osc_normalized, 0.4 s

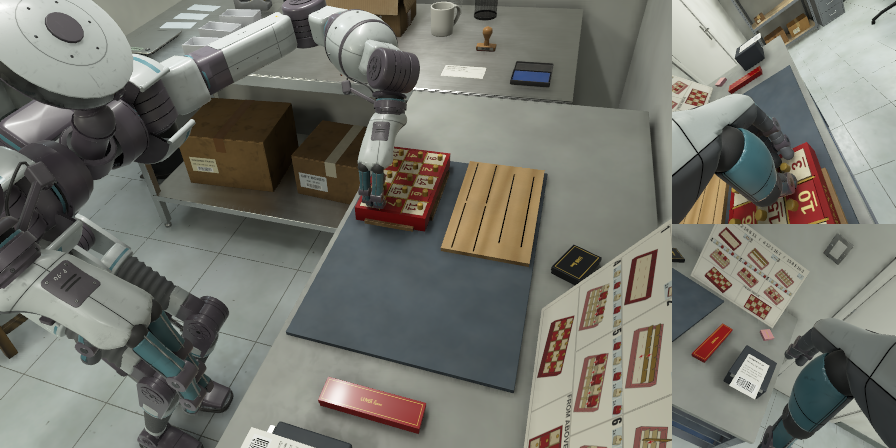R 590 -416 283, -1 0 -100, 100 0 -1, 119, tips 21 -14 152, 30 130 154, 6 130 155. L 645 213 64, 0 0 -100, -13 99 0, 18, tips 22 -39 153, 33 -77 154, 9 -76 154. Base. Camera 957 -644 765, -33 69 -65, 93 36 -9

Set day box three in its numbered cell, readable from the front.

[0.000, 0.000, 0.000, 0.000, 0.000, 0.000, -1.00, 0.000, 0.000, 0.000, 0.000, 0.000, 0.000, 0.000, 0.000, 0.000, -0.007, 0.037, 0.189, 0.000, 0.001, 0.042, 0.69, -0.001, -0.005, 0.000, 0.005, 0.000, 0.002, 0.000, -0.014, -0.003, 0.000, 0.000, 0.000]
